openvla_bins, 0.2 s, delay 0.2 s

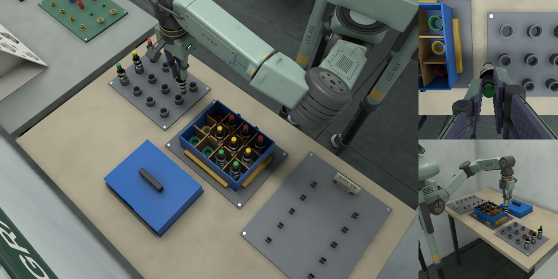R -75 -179 897, 2 47 88, -74 -59 33, 11. Base. Camera 890, -2 -47 -88

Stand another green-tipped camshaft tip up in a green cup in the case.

142 158 112 128 128 128 1 128 128 128
